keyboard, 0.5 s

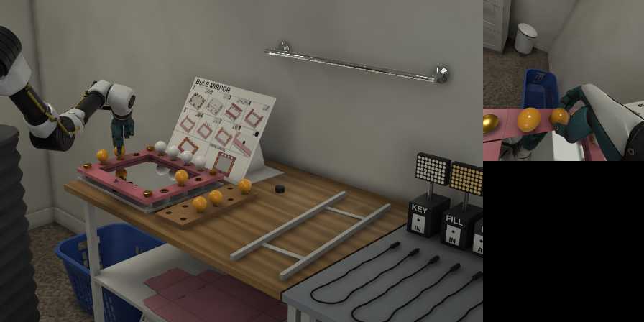R -412 697 2092, 0 100 -1, -22 0 98, 27, tips 16 25 124, 24 66 125, 6 68 125, -10 43 56, -22 42 51. Base. Camera 779, 0 34 94, 100 1 0

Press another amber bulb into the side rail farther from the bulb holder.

> r1 x14 thumb -3 -33 15 index 2 16 5 middle 1 17 8
